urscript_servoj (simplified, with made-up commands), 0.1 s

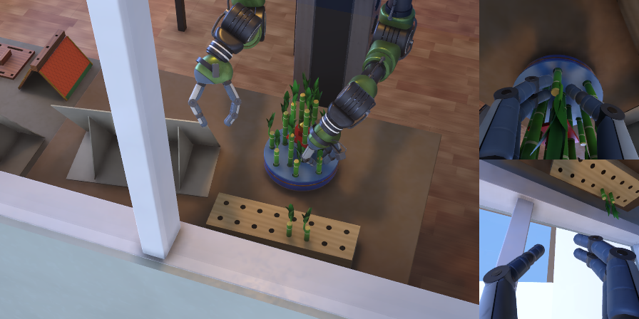R joints -20 20 115 -36 -86 -102, 657 -70 377, 59 28 -75, -52 85 -9, 41, tips 0 -29 146, 12 28 147, -12 28 147. L joints -2 -3 109 29 -78 146, 468 140 120, -11 -10 -99, 76 -65 -2, 20, tips 0 19 146, 12 -18 147, -12 -18 147. Torso joints 682. Base. Camera 1700 464 1602, -59 -27 -76, -39 92 -2
right: servoj([-0.3499, 0.3460, 2.0138, -0.6229, -1.4939, -1.7778])
right: rq_move(173)
right: set_thumb([0.000, -0.029, 0.146])
right: set_index([0.012, 0.028, 0.147])
right: set_middle([-0.012, 0.028, 0.147])
left: servoj([-0.0385, -0.0566, 1.9005, 0.5066, -1.3678, 2.5464])
left: rq_move(214)
left: set_thumb([0.000, 0.019, 0.146])
left: set_index([0.012, -0.018, 0.147])
left: set_middle([-0.012, -0.018, 0.147])
set_torso([0.682])
set_base([0.000, 0.000, 0.0000])

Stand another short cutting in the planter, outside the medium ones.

right: rq_move(172)
right: set_thumb([0.000, -0.030, 0.146])
right: set_index([0.012, 0.029, 0.146])
left: servoj([-0.0292, -0.0459, 1.9078, 0.5090, -1.3877, 2.5474])
left: rq_move(198)
left: set_thumb([0.000, 0.026, 0.146])
left: set_index([0.012, -0.025, 0.147])
left: set_middle([-0.012, -0.025, 0.147])
set_base([0.000, 0.000, 0.0001])
